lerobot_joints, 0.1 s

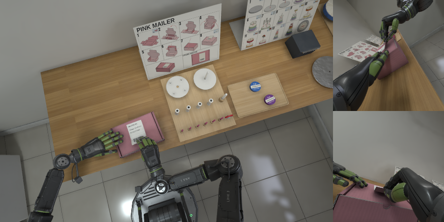R joints 55 32 -103 115 -44 -85 120, 491 -38 104, 79 26 -55, 60 -15 79, 0, tips 15 40 123, 21 48 125, 3 53 125, -12 51 120, -27 49 109. L joints 51 41 -64 74 121 -52 -77, 519 124 24, 8 -37 -92, -16 91 -38, 28, tips 55 -104 75, 27 -142 97, 4 -152 103, -18 -144 98, -39 -123 85. Torso joints 472. Base. Camera 386 -141 1050, 22 -6 -97, -30 -95 0
{"right_j1.pos": 55.1, "right_j2.pos": 31.9, "right_j3.pos": -102.8, "right_j4.pos": 114.7, "right_j5.pos": -44.1, "right_j6.pos": -85.2, "right_j7.pos": 119.5, "right_grip.pos": 0, "right_thumb_x.pos": 15.0, "right_thumb_y.pos": 40.2, "right_thumb_z.pos": 123.0, "right_index_x.pos": 21.0, "right_index_y.pos": 48.2, "right_index_z.pos": 124.7, "right_middle_x.pos": 3.3, "right_middle_y.pos": 52.5, "right_middle_z.pos": 124.5, "right_ring_x.pos": -11.9, "right_ring_y.pos": 50.6, "right_ring_z.pos": 120.4, "right_little_x.pos": -27.1, "right_little_y.pos": 48.8, "right_little_z.pos": 108.7, "left_j1.pos": 51.1, "left_j2.pos": 41.5, "left_j3.pos": -63.9, "left_j4.pos": 74.5, "left_j5.pos": 121.3, "left_j6.pos": -52.0, "left_j7.pos": -77.5, "left_grip.pos": 29, "left_thumb_x.pos": 55.3, "left_thumb_y.pos": -103.8, "left_thumb_z.pos": 74.8, "left_index_x.pos": 26.5, "left_index_y.pos": -141.9, "left_index_z.pos": 97.5, "left_middle_x.pos": 4.0, "left_middle_y.pos": -152.4, "left_middle_z.pos": 102.7, "left_ring_x.pos": -17.9, "left_ring_y.pos": -143.8, "left_ring_z.pos": 98.4, "left_little_x.pos": -39.5, "left_little_y.pos": -122.5, "left_little_z.pos": 84.9, "t1.pos": 472.4, "forward.pos": 0.0, "left.pos": 0.0, "turn_left.pos": 0.0}

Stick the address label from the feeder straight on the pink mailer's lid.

{"right_j1.pos": 54.9, "right_j2.pos": 32.0, "right_j3.pos": -102.9, "right_j4.pos": 114.6, "right_j5.pos": -44.4, "right_j6.pos": -85.1, "right_j7.pos": 119.8, "right_grip.pos": 0, "right_thumb_x.pos": 20.3, "right_thumb_y.pos": 67.2, "right_thumb_z.pos": 110.0, "right_index_x.pos": 18.1, "right_index_y.pos": 22.8, "right_index_z.pos": 109.6, "right_middle_x.pos": 4.0, "right_middle_y.pos": 46.3, "right_middle_z.pos": 121.5, "right_ring_x.pos": -11.6, "right_ring_y.pos": 48.1, "right_ring_z.pos": 119.4, "right_little_x.pos": -27.4, "right_little_y.pos": 49.3, "right_little_z.pos": 109.5, "left_j1.pos": 53.7, "left_j2.pos": 42.0, "left_j3.pos": -65.0, "left_j4.pos": 76.3, "left_j5.pos": 119.0, "left_j6.pos": -52.2, "left_j7.pos": -72.2, "left_grip.pos": 25, "left_thumb_x.pos": 55.4, "left_thumb_y.pos": -104.2, "left_thumb_z.pos": 75.0, "left_index_x.pos": 26.6, "left_index_y.pos": -142.1, "left_index_z.pos": 98.2, "left_middle_x.pos": 3.5, "left_middle_y.pos": -145.8, "left_middle_z.pos": 109.7, "left_ring_x.pos": -17.9, "left_ring_y.pos": -140.5, "left_ring_z.pos": 101.8, "left_little_x.pos": -39.5, "left_little_y.pos": -122.6, "left_little_z.pos": 84.9, "t1.pos": 472.3, "forward.pos": 0.1, "left.pos": -0.1, "turn_left.pos": 0.0}
